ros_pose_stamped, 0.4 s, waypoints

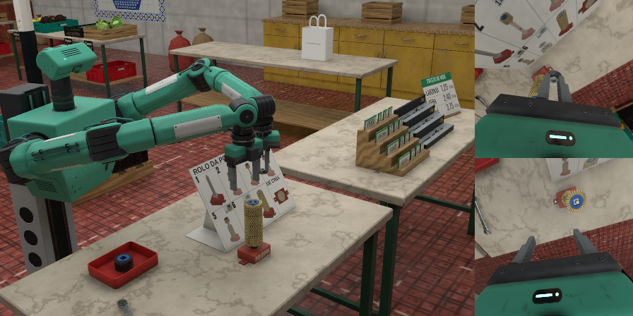R 755 -85 302, 0 1 -100, 42 91 1, 79. L 731 129 259, 0 1 -100, 91 42 0, 16. Base. Camera 1284 -1366 919, -37 86 -36, 92 38 -3
right_pose: {position: {x: 0.7551, y: -0.0847, z: 0.3017}, orientation: {x: 0.213, y: 0.977, z: 0.004, w: 0.001}}
right_gripper: {position: 0.0795}
left_pose: {position: {x: 0.7309, y: 0.1290, z: 0.2590}, orientation: {x: -0.541, y: -0.841, z: -0.003, w: 0.001}}
left_gripper: {position: 0.0159}
base: {forward: 0.0000, left: 0.0000, turn_left: 0.000}

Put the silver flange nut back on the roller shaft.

right_pose: {position: {x: 0.7628, y: -0.1609, z: 0.3597}, orientation: {x: 0.212, y: 0.977, z: 0.004, w: -0.002}}
left_pose: {position: {x: 0.7416, y: 0.0324, z: 0.2523}, orientation: {x: -0.558, y: -0.830, z: 0.000, w: 0.000}}
left_gripper: {position: 0.0000}
base: {forward: 0.0002, left: -0.0005, turn_left: 0.000}
